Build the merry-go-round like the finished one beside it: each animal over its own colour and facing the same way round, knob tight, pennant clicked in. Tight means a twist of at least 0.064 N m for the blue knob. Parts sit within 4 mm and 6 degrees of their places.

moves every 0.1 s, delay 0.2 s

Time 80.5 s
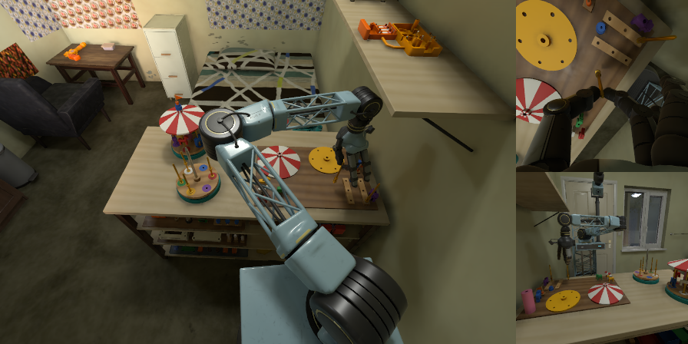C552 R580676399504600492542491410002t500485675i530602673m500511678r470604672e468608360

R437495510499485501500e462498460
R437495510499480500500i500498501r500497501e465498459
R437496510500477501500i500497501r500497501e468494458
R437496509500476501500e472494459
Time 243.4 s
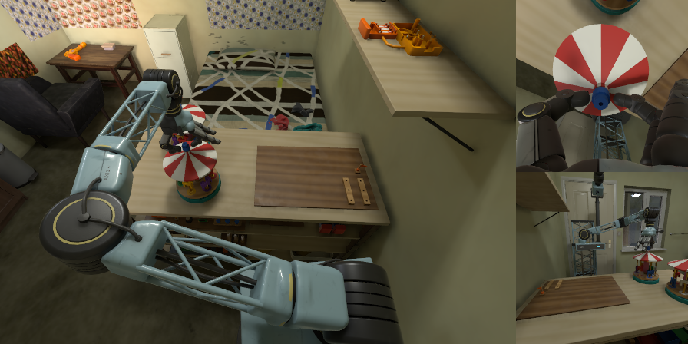C552 R428661404501600501582499557037t500468658i530622660m500529660r470622659e431590288

R500500500501459499500e503489499
R500500501500458500500e504489500
R500500500500458500500
R500500500500458500500e505487501
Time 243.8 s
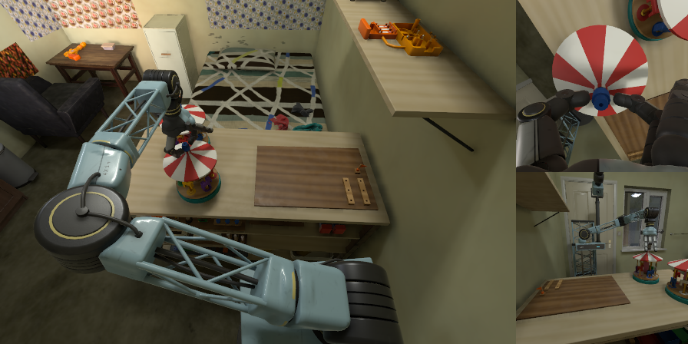C552 R428661404500600502533499594037t500468658i530622659m500529660r470622659e432586288

R499499500501459500500
R499500500501459500500e506486501
R500499499500458500500
R500499500500458500500e506487502
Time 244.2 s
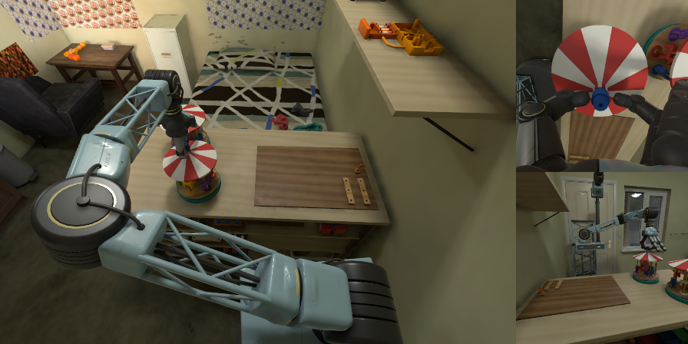C552 R428661404499600502472498596037t500468658i530622660m500529660r470622659e435580288

R500499500501458500500
R499500499501457500500e506487502
R500499499500457499500
R501499500500457499500e508486504
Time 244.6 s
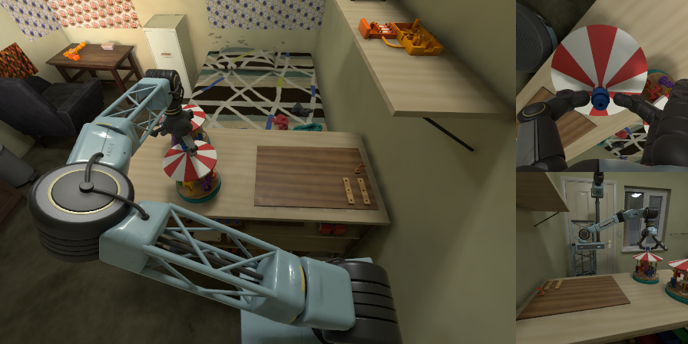C552 R427661404498600501421498561037t500468658i530622660m500529660r470622659e438573289

R500500499500456500500
R500500499500456500500e509485504
R500499500501456500500
R500500499501456500500e509486504
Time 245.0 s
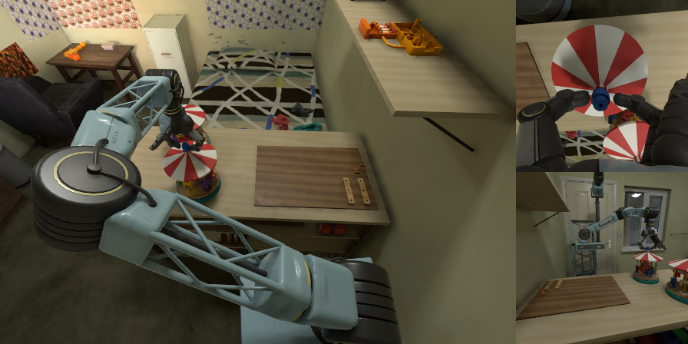C552 R427661403498600500400498500037t500468658i530622660m500529660r470622659e441567292

R501499499500457500500
R501500499500457500500e510487507
R501499500500456500500t500502500i500503497m500499500r500503497
R501500499500455500500t500505500m500495500e511487506
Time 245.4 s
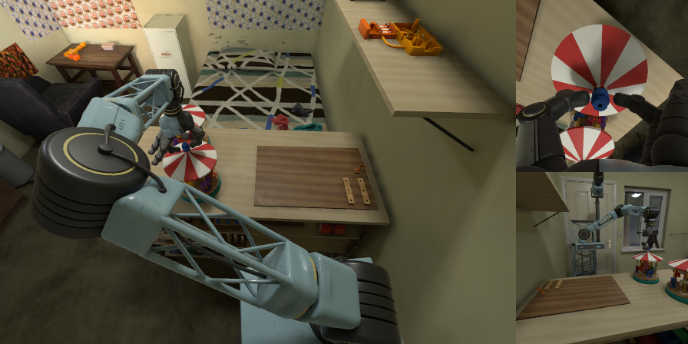C552 R427661403498600499421498439037t500468658i530622660m500529660r470622659e446560294

R501499500501456500500t500505500
R501500500501464500500t500504500m500496500r500503497e509489505
R500499500500476500500t500500499i500503497
R500500500500496500500t500504497i500501499m500492496r500501499
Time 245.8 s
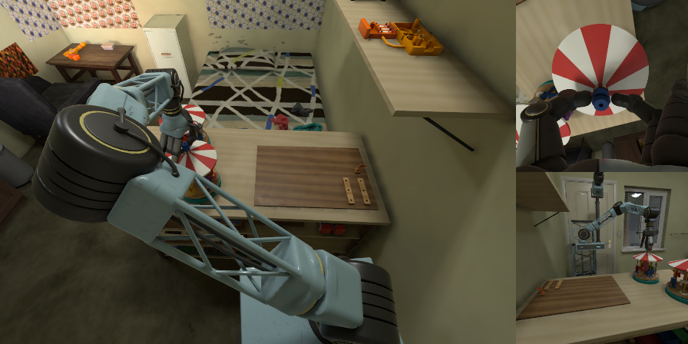C552 R428661403499600498471498404028t500472658i530621660m500524660r470621660e451554297

R499500500500515500500t500509495i500498502m500485492r500498502e495505497
R500499499500532500500t500511495i500494505m500482491r500494505e490512493
R500499500500542500500t500509496i500493506m500486493r500492506
R500499500500545500500t500510497i500492506m500487495r500492506e488515493
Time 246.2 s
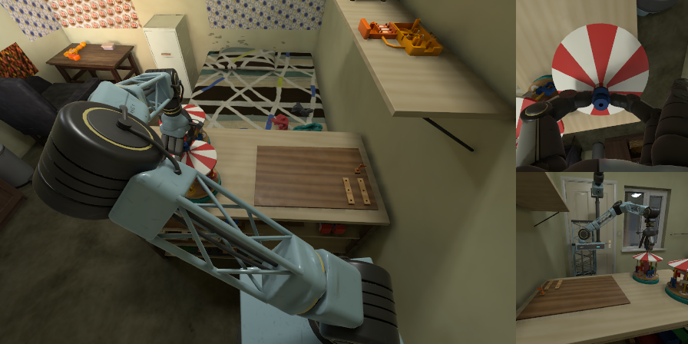C552 R427661403499600498457498410024t500473657i530618663m500521658r470618663e449556296

R500499500499544501500t500507498i500494504m500490497r500494504e487515493
R500499500500544500500t500506498i500495504m500493497r500494504
R500499500500544500500t500504499i500495503m500495498r500495503e489515493
R500500500500544500500t500502499i500496503m500497499r500495503
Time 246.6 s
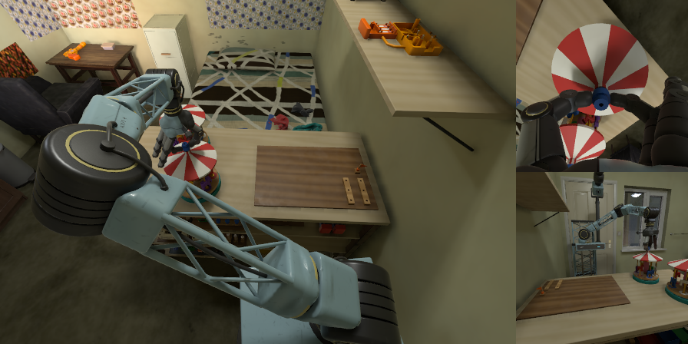C552 R427661403498600499410498456024t500474657i530609669m500521659r470609669e444562293

R499500500499543500500i500499501m500498499r500498501e490516494
R500500500499543501500t500501500i500503498m500499500r500501499e489518495
R500500500500544500500i500508494r500503497
R500500500500544500500i500509493m500499500r500506496e491515495
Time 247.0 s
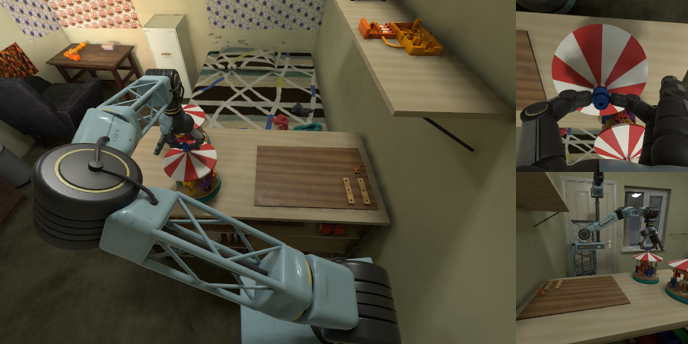C552 R427661403498600500402498519026t500473658i530608671m500522660r470605671e440569291

R500500500500544500500i500510492r500508495
R501500501500543500500i500510492m500500499r500508495e492516497
R501500501499542500500t500501499i500509493r500506496
R501501500499542500500i500509493m500499499r500504497e493516498
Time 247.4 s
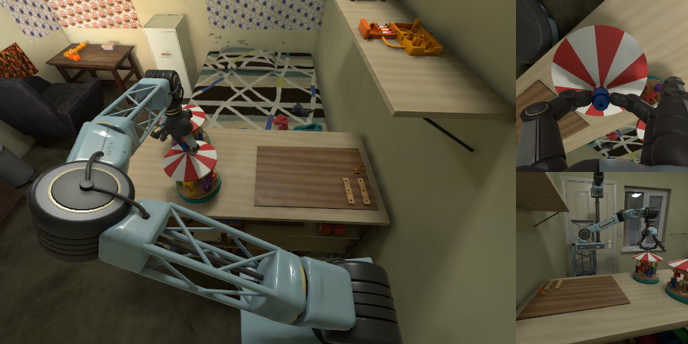C552 R427661404499600502434498575026t500472658i530612667m500522660r470614666e436576289

R501500501500542500500t500503499i500506495m500497499r500502498
R500500500500542500500t500505498i500501499m500494498r500499501e494515498
R501500500500542500500t500505498i500495504m500493498r500493505e494515499
R501500500500541500500i500492506r500492506e494515499
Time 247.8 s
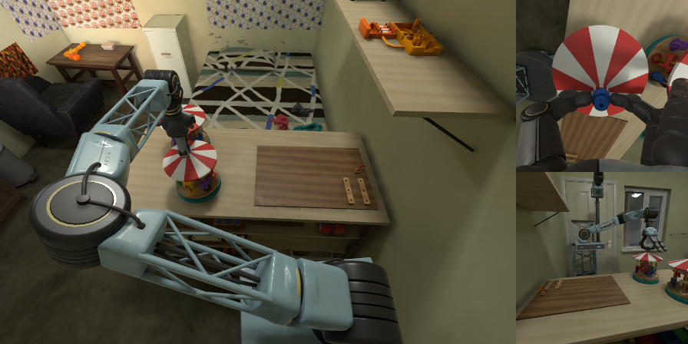C552 R428661404500600502491498600025t500473658i530619662m500522660r470617663e434582288

R501499500500541501500i500492506m500495498r500493505e495513500
R501499500499542501500t500503499m500497499r500494504
R502500500499542500500t500502499r500498501e497511501
R502500500500542500500i500501499m500498499r500501499e496514501
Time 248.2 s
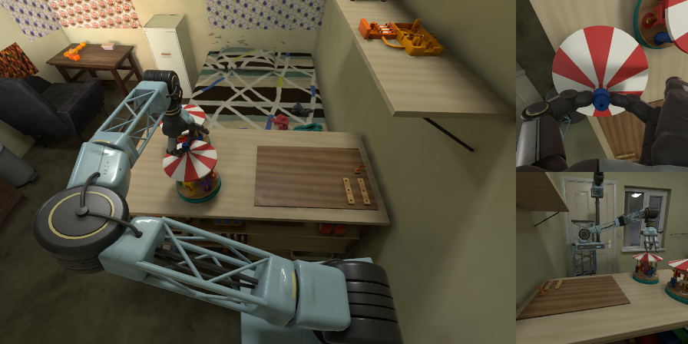C552 R428661404500600501551499586025t500474658i530611668m500522660r470609670e432588288

R501500499500542500500t500502499i500504497r500503497
R501500499499542500500i500505496m500499500r500504497e497511501
R501499500499542501500t500501500r500506496
R501500500500541500500i500503497r500506496e497512501
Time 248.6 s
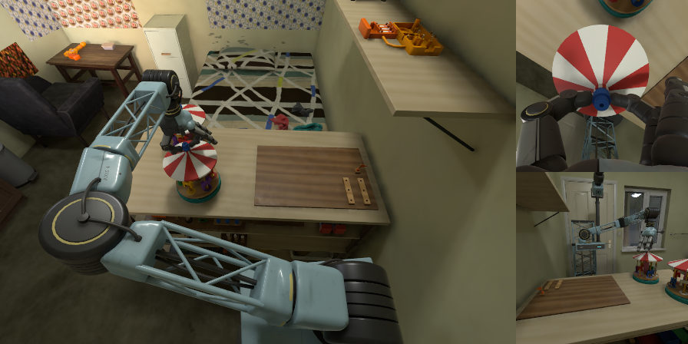C552 R428661403502600500592498540025t500473658i530613667m500522660r470610668e430593288

R502500499500541500500i500503498r500505496
R501500499500542500500i500503498r500504497e498509501
R501499500500542501500i500503498e498510502
R501500500499542500500i500502498r500503498
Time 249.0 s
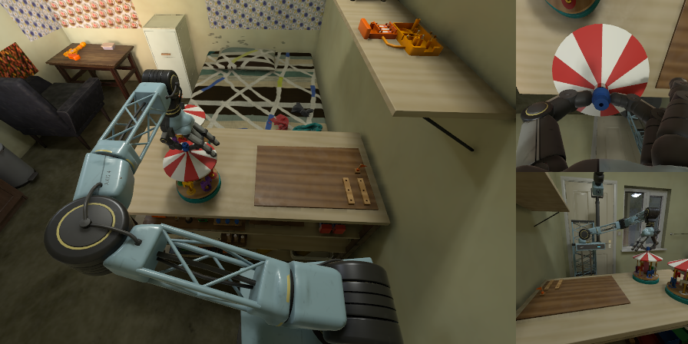C552 R428661403502600500598498479026t500473658i530617663m500522660r470616664e429597288

R501500500499542500500i500502498m500499499r500502498e499507503
R501500500500542501500i500502498r500502498e498509501
R500500499500542501500i500502498
R500500499499537500500t500501500i500501500r500501500e499507501
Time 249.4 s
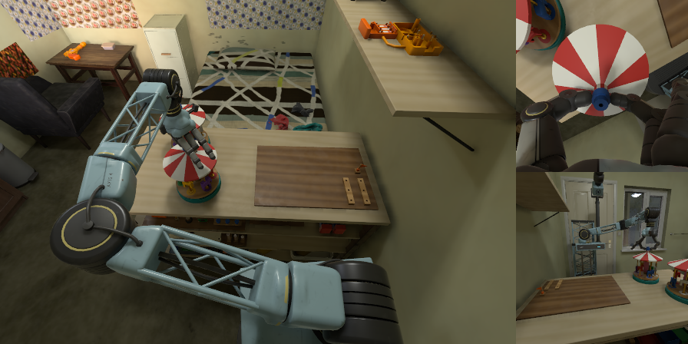C552 R428661403501600499567499426026t500473658i530619661m500522660r470619661e428601289

R501499500499530500500t500500501i500499501m500500501r500499501
R500500500500519500500t500499500m500501501
R500499499500508500500m500501500
R500500499500502500500t500498499m500501499
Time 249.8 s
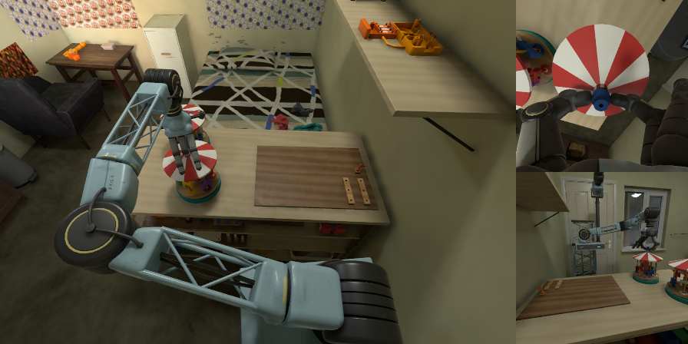C552 R428661403500600498528498404027t500472659i530619662m500523661r470619662e428602290

Rm500502499
Rt500495499m500505500
Rt500496500i500503497m500506501r500503498
R501500500500499500500t500498500i500504496m500504500r500504496
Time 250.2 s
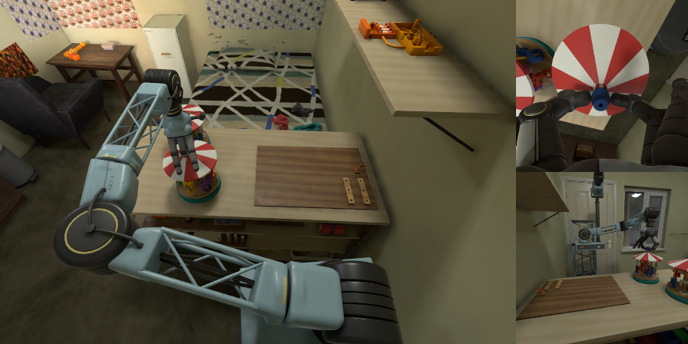C552 R428661403500600498526498403032t500470658i530619662m500525660r470619662e428602289

R501499500500491500500i500505496r500504496e500500500
R501499500500481500500t500501500r500502498
R501500500500471500500r500503497e501495500
R501500500501463500500r500503497e501494499
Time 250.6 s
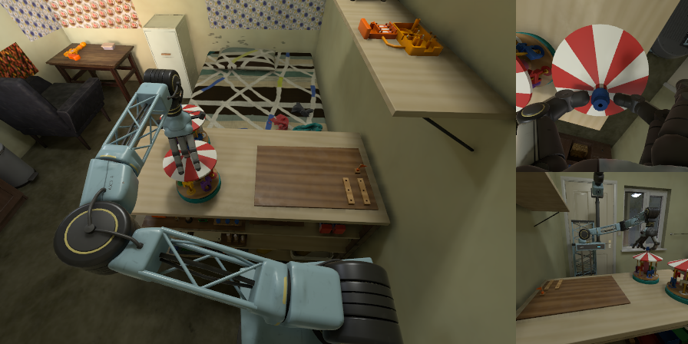C552 R428661403501600498539498408037t500468658i530624657m500529660r470619662e428602289

R501499500501459500500r500503497e500496497
R500499500501458500500r500503497
R500500501500458500500i500500499r500506494e502491499
R501500500500458500500e502492499
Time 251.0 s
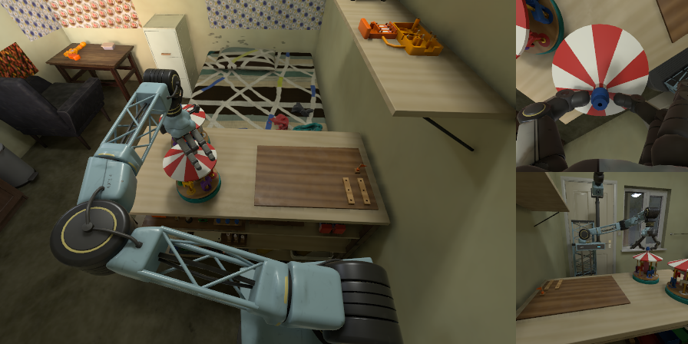C552 R428661403501600499583499445037t500468658i530624657m500529660r470618663e429599288

R501499501501458500500i500501499r500507494
R500499500501458500500e501493498
R500500500500459499500r500504497
R500500501500459499500r500503497e502492499
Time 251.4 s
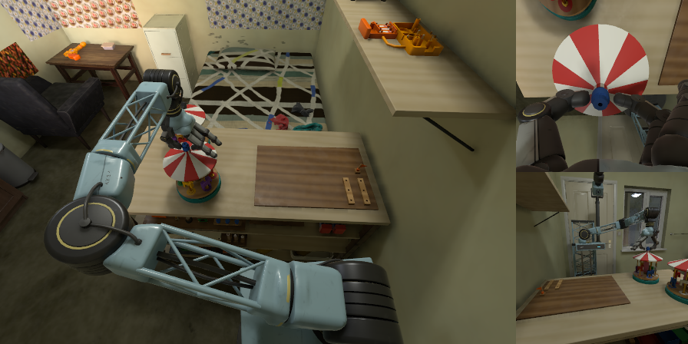C552 R428661403501600500600499505037t500468658i530625656m500529660r470622660e429595288

R500499501501458500500
R501499500501458500500e503489498
R500500500500458500500
R499500501500459500500e503490500
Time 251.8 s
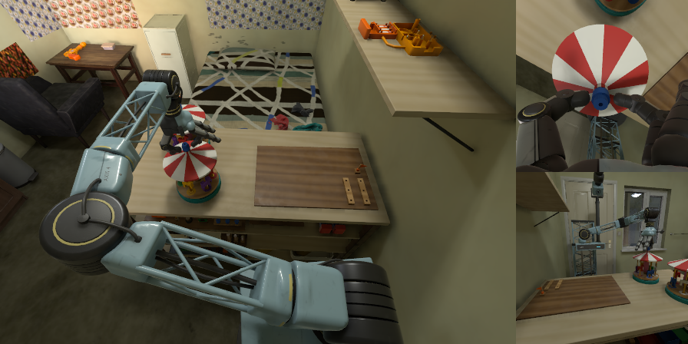C552 R428661404501600501578498562037t500468658i530625657m500529660r470625657e430591287

R500499501501459500500
R500499500501458500500e503490499
R500499499500458500500
R500501500500459499500e505488501
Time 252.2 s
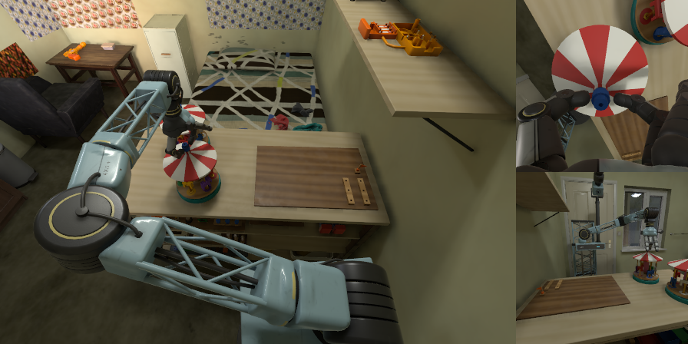C552 R428661404500600502527498596037t500468658i530625657m500529660r470625657e432586287

R500499500501459500500e505487501
R500500500501458500500
R500499500500458500500e506486502
R500500500500458500500
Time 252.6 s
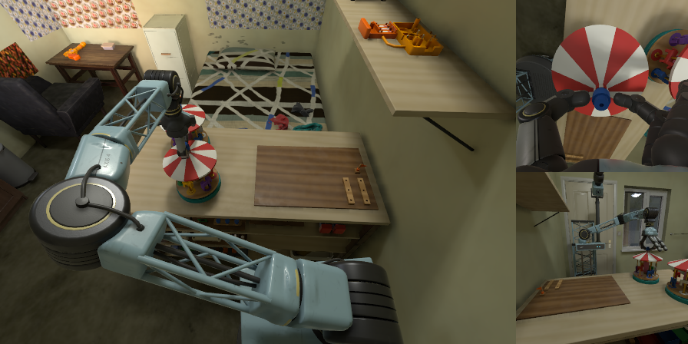C552 R428661404499600502466498594037t500468658i530625657m500529660r470625657e435580288

R500500499500458500500e506487502
R500499499501459500500
R500500499501458499500e507486503
R500499500501457499500e508486504
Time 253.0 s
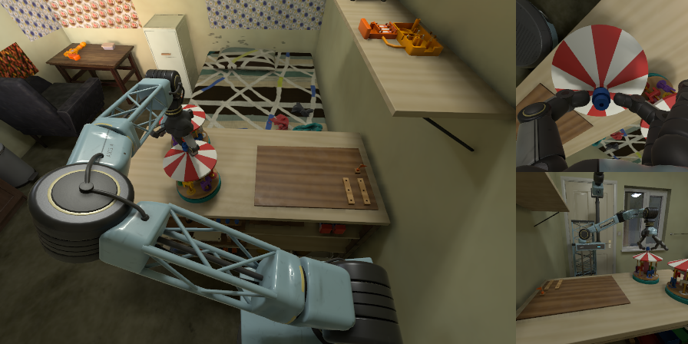C552 R427661404498600501417498556037t500468658i530625657m500529660r470625657e437574289

R500500499500456500500e508486505
R500499500500456500500
R501499500500457500500e510485505
R500499499500457500500
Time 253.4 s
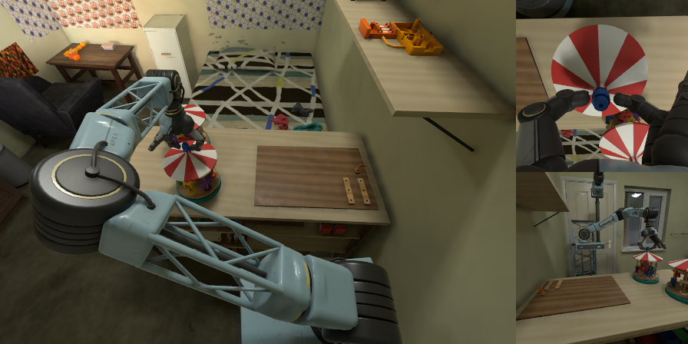C552 R427661403498600500400498494037t500468658i530625657m500529660r470625657e441567291

R500500499501456500500e510486505
R501499500501456500500
R501500500501456500500t500503500m500497500e510486506
R501500499500456500500t500505500m500495500
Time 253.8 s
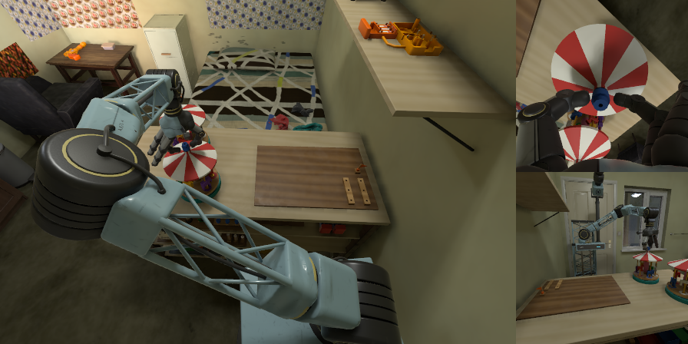C552 R428661403498600499424498435037t500468658i530625657m500529660r470625657e446560294

R501500499500458499500t500505500e510488506
R501499500500466500500t500504500m500496500
R500499500500481500500t500501499i500498501m500497499r500498501
R500499500500502500500t500505497i500494505m500490495r500493506e498502498
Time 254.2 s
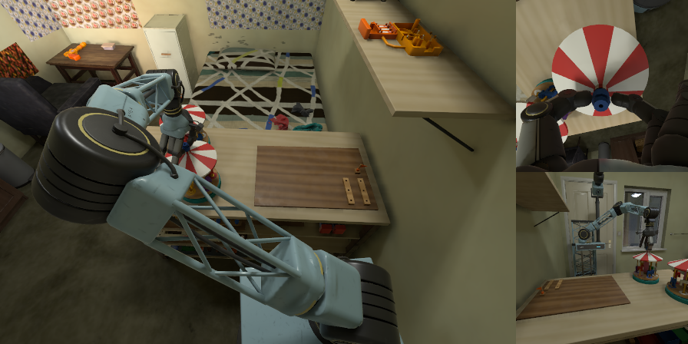C552 R428661403499600498475498403028t500473658i530625657m500524660r470625657e450555297

R499500499500521500500t500508495i500493506m500485492r500493506e492509494
R499500500500536500500t500507496i500492506m500488494r500492506
R500499500500543500500t500509497i500492506m500489496r500492506e488514492
R500498500500545500500t500507498i500492506m500491497r500492506
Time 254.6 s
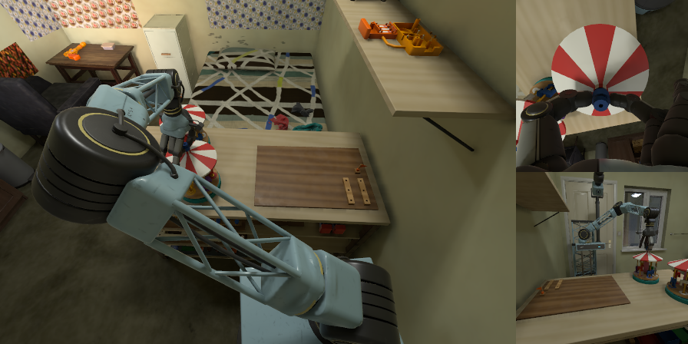C552 R428661403499600498452498412023t500474657i530618662m500520658r470618663e449557296

R499499500500544500500t500506498i500492505m500493498r500492505e488516493
R500499500500544500500t500504498i500492505m500495498r500492505
R500500500500544500500t500503499i500492505m500497499r500492505e489516494
R500500501499544501500t500502499i500493504m500498499r500492504e489517495
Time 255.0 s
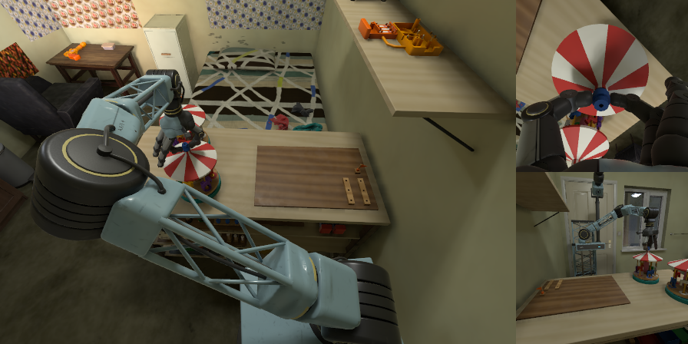C552 R427661403498600500408498460024t500474658i530608669m500521659r470608669e443564292

R500500501499543501500t500501500i500498502m500499500r500498501
R500500501500543500500i500504498m500499500r500505497e491515495
R501499500500544500500i500509495m500499500r500510494e490517495
R500500500499543500500t500501499i500510494m500500499r500511494
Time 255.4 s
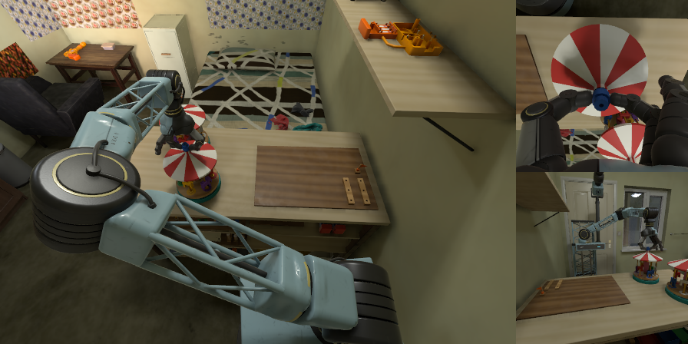C552 R427661403498600501403498524026t500473658i530604672m500522660r470603672e439570290

R501500501499542500500i500509494r500509494e492516497
R501500501500542500500i500507495r500507495
R500500500500542500500t500502499i500505496m500497499e493515496
R501500500500542500500t500504499i500501499m500494498r500498501e493515498
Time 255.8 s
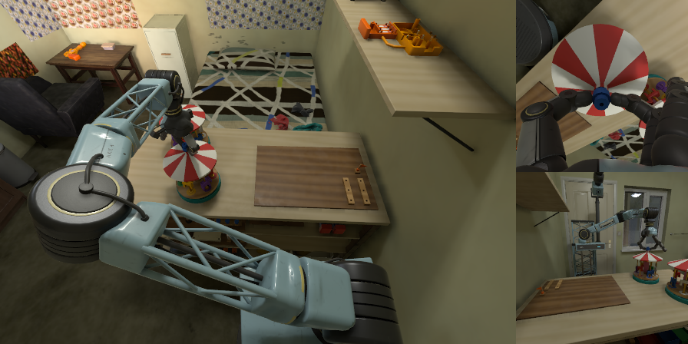C552 R428661404499600501436498577026t500473658i530615665m500523660r470615665e436577288

R501500500499541500500t500505498i500496503m500492497r500492506e494515498
R501500500499541501500i500492506
R501500500500542501500i500492506m500494498r500492505e495514499
R502499500500542500500t500503499i500493505m500495499r500493505
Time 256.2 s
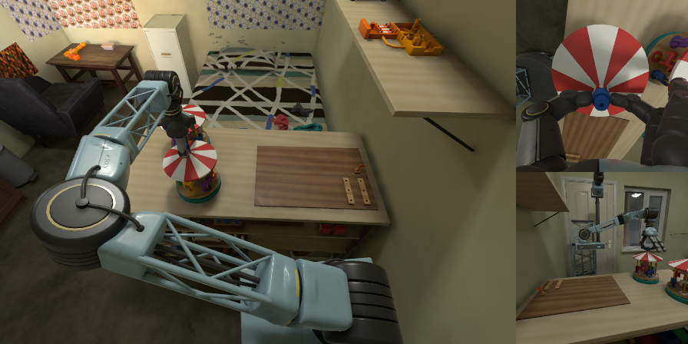C552 R428661404500600502493498600024t500474658i530614666m500522659r470611668e434583288

R501500500500542500500i500497502m500496499e495514500
R502499500500542500500t500502500i500501499m500497499r500498501e495514500
R501500499499542500500t500501499i500504497m500498499r500505496
R501500500499542501500r500508494e497511502
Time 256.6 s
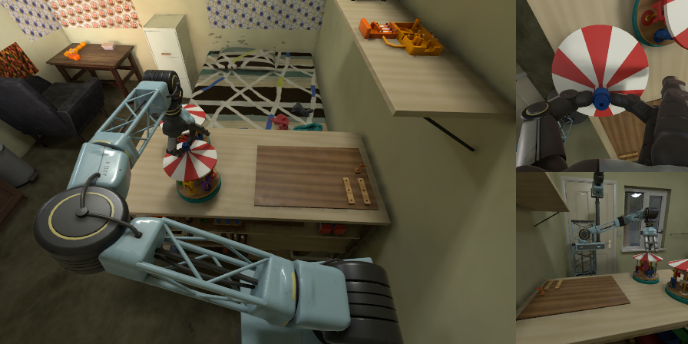C552 R428661404501600502553498585025t500474658i530608670m500522660r470605672e431589287

R502500500500541501500i500504497m500498499r500507495
R501500499500541500500t500501500i500504497r500506496e497511500
R501499499500542500500i500504497r500505497e497512501
R501500500500542500500t500502499i500502498r500503498
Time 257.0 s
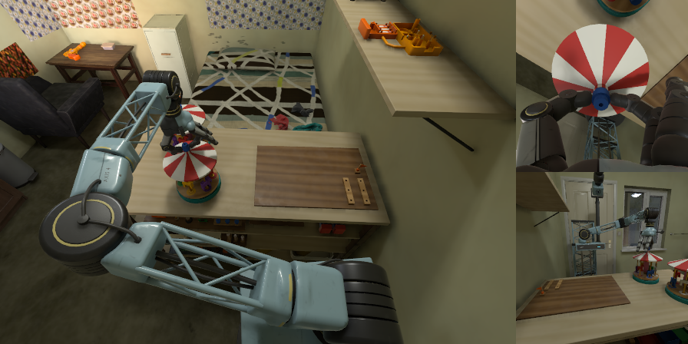C552 R428661403501600501593498538026t500473658i530613666m500522660r470612667e430593288

R500500499499542501500t500503499i500499500m500498499r500499500e498509502
R501500499499542501500i500497502m500497499r500499501
R501500500500542500500i500496503r500496503e498510502
R501499500500541500500i500496503r500495503
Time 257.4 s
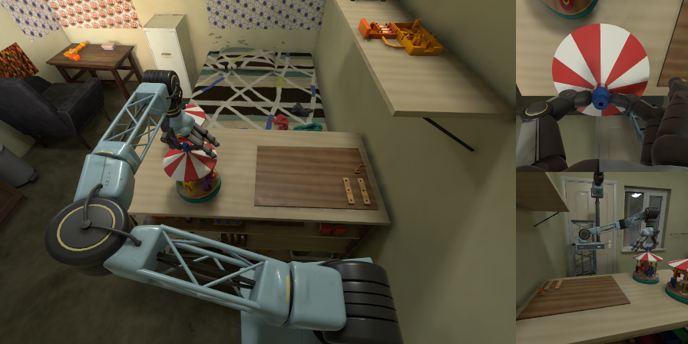C552 R428662403501600500597499476026t500473658i530613666m500522659r470615665e429598288

R500500500500541501500i500496502r500499501e498510502
R501500499499542501500r500499501
R501500499499542500500i500499500m500498499r500498501e499507502
R501499500500536500500t500501500i500501500m500499500r500498501
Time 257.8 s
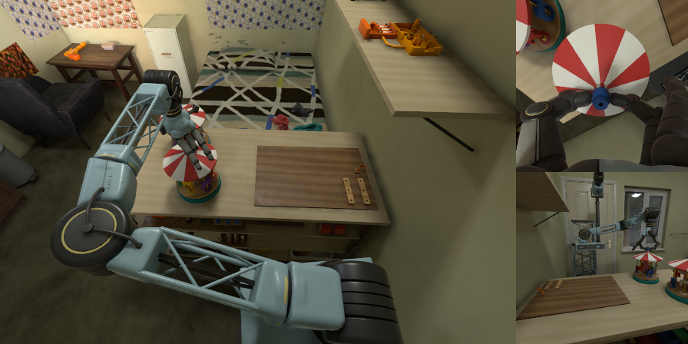C552 R428662403501600499565499424025t500473658i530608669m500521659r470613667e428602289

R501500500500528500500t500499500m500501500e499506499
R500500499500517501500i500501500
R501500499500507501500t500499500m500501500
Rt500499500m500502500
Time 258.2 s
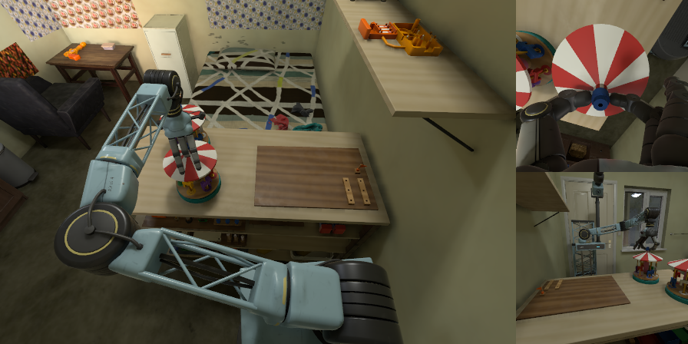C552 R428662403500600499528499404027t500471659i530610668m500522660r470610668e428603289

R500500500t500498500m500503500
Rt500495500m500505500
Rt500495499
R501499500500497500500t500498499i500506496m500504500r500506496
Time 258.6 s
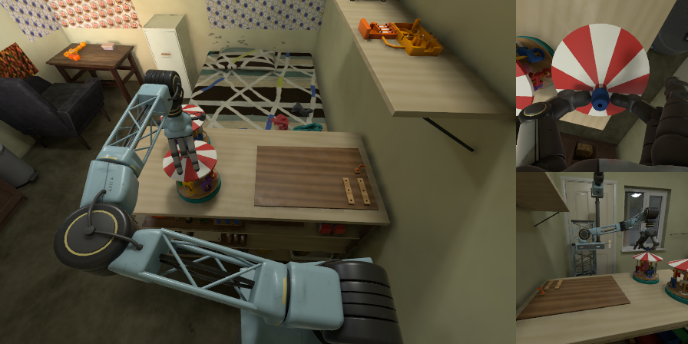C552 R428662403500600499526499404032t500469659i530610668m500525660r470610668e428603289

R501499500500488499500t500501499i500510493r500510492
R500500500500478499500t500502500i500511491r500511492e500500501
R500500500500468499500i500508493r500508493
R500500501500462500500i500505496r500505496e501495500
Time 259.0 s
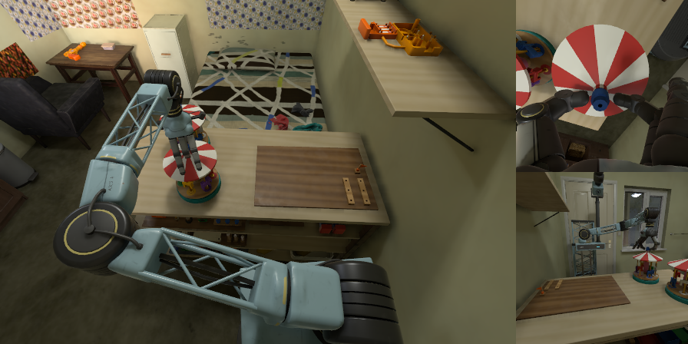C552 R428662403501600499543498410037t500468658i530620662m500529660r470619662e428603289

R501499501500459500500i500505496r500503497
R501499501500458500500i500505496e502492499
R500499500500458500500i500502498r500501499
R500500500500458500500e501494498
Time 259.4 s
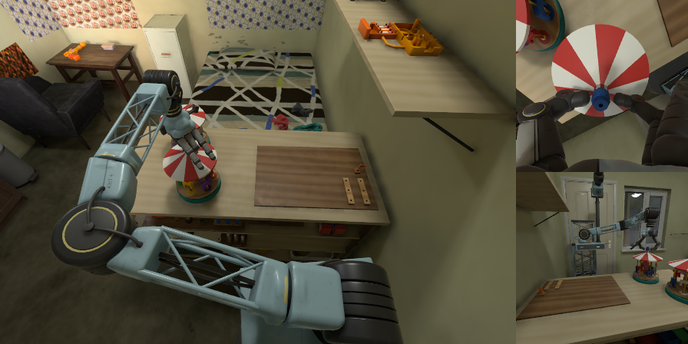C552 R428661403502600499586498449037t500468658i530623658m500529660r470624658e429599289

R501499501500459500500
R501500501500459500500e501494498
R500500501500458500500
R500500500501458500500e502491497
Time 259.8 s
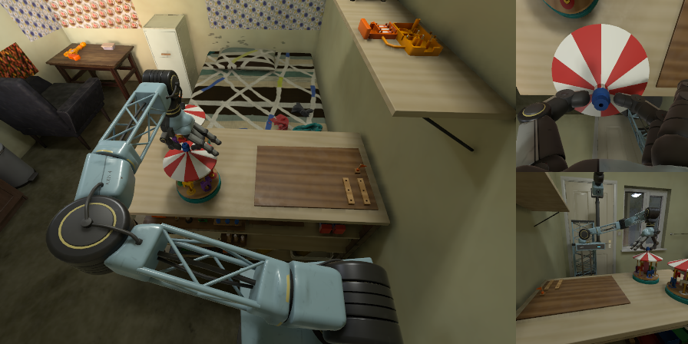C552 R428661404502600500600498509037t500468658i530624657m500529660r470625657e429596289

R500499500501458500500
R500499500500459500500e503489498
R500499501500459500500
R500500501500458500500e503490499
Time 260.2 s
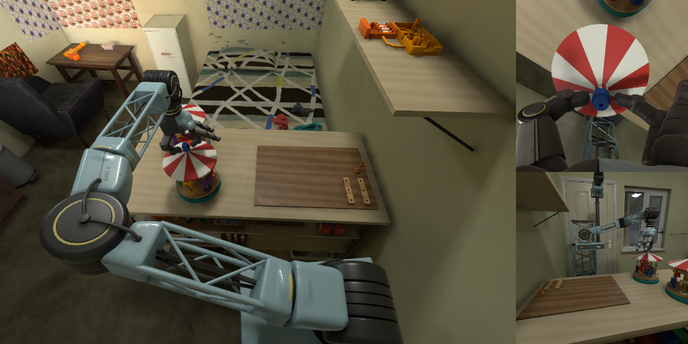C552 R428661404501600501575498566037t500468658i530624657m500529660r470625657e431591288

R500500500500458500500
R500499500500459500500e504488499
R500499500501459500500e503490499
R500500500501458500500
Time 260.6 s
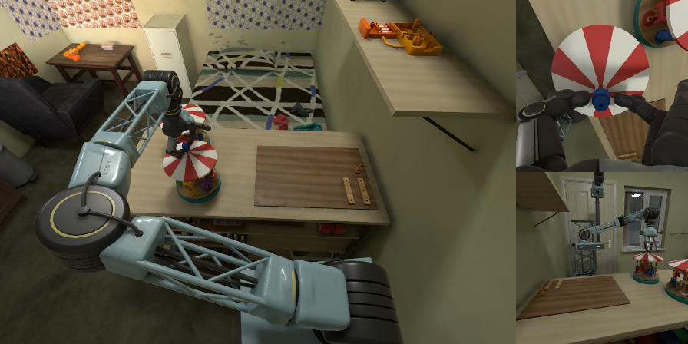C552 R428661404501600501523499597037t500468658i530624657m500529660r470625657e432586288

R499500500500458500500e505487501
R500499500500458500500
R500500500500459499500e506486502
R500499499500459500500e506487502
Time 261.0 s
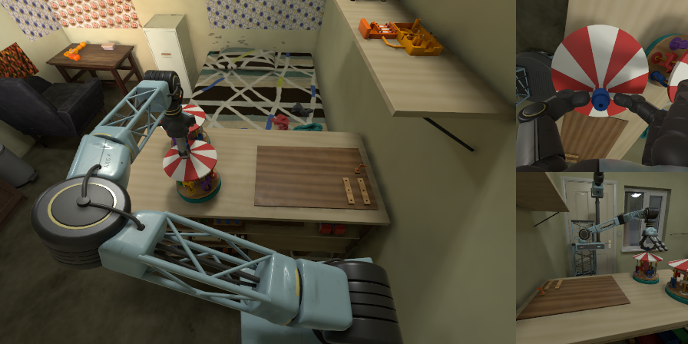C552 R428662404499600501461499592037t500468658i530624657m500529660r470625657e434580288

R500500499500458500500
R500499500500458500500e507486503
R500499499500458500500
R500500500500457500500e508485504
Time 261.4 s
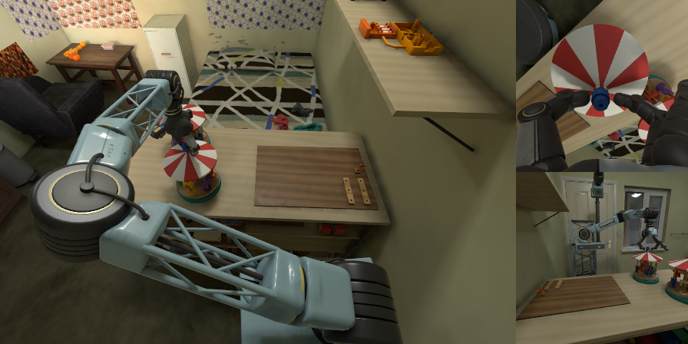C552 R427661404499600501415499552037t500468658i530624657m500529660r470625657e437574290

R501500500500456500500
R500499499500456500500e509486504
R500499499501457500500
R500500499501457500500e509486504
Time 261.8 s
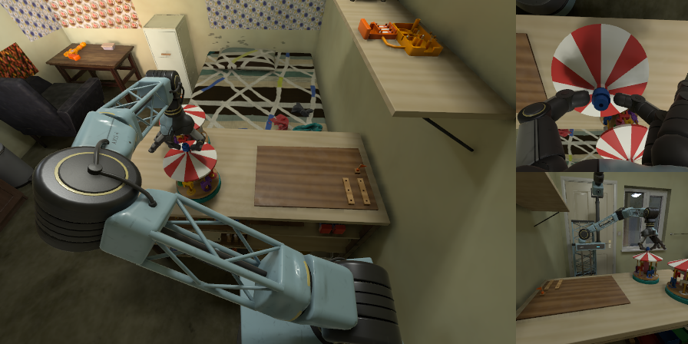C552 R427661403498600499401498490037t500468658i530624657m500529660r470625657e441567292

R501499500500456500500
R501500500500456500500e510487507
R501499500500456500500t500504500m500496500
R501500499500455499500t500505500m500495500e510487506
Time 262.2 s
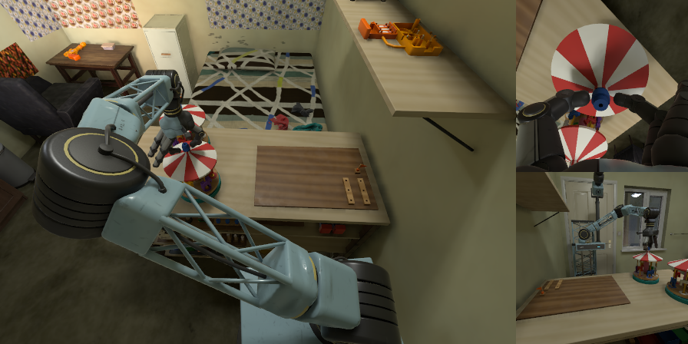C552 R427661403499600499427498431037t500468658i530624657m500529660r470625657e446561294

R501499500500461500500t500505500
R501500499500470500500t500504500m500497500e507491504
R500499499500487500500t500500499m500498499r500499501
R500500500500508500500t500504497i500495504m500491496r500494505
